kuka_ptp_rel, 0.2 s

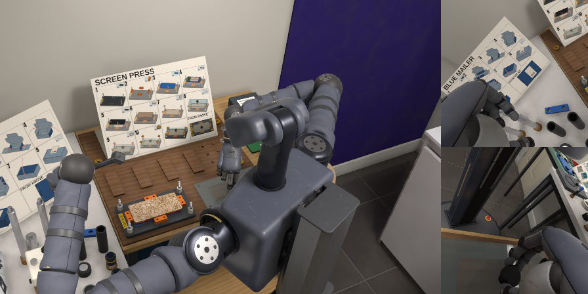R joints 95 68 -114 123 120 -66 -86, 314 -216 55, -1 0 -100, -62 79 0, 22, tips 15 27 124, 24 63 125, 6 64 125, -9 40 64, -21 39 57. L joints 129 84 -92 127 97 -85 32, 400 310 321, -1 0 -100, -97 25 0, 14, tips 15 -27 124, 15 -67 125, 6 -43 74, -10 -40 66, -21 -39 60. Torso joints 638. Base. Camera -383 739 1311, 46 -57 -68, -73 -67 7

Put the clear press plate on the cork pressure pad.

R: PTP_REL {A1 1.12, A2 0.66, A3 0.96, A4 0.76, A5 0.87, A6 -1.37, A7 0.86}
R: GRIP(6.5)
R: SET_ring({ring_x 0.1, ring_y 0.2, ring_z -2.5})
R: SET_little({little_x 0.5, little_y 1.0, little_z -2.3})
L: PTP_REL {A1 0.02, A2 0.02, A3 0.02, A4 0.05, A5 0.01, A6 -0.02, A7 0.03}
